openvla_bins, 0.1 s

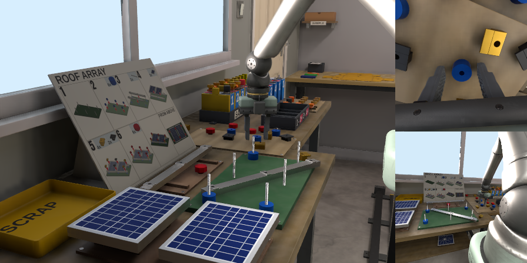R 182 12 1314, 1 97 26, 100 -1 1, 46. Base. Camera 1197, -1 -97 -26

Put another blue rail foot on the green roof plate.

128 128 128 127 128 130 106 128 128 128
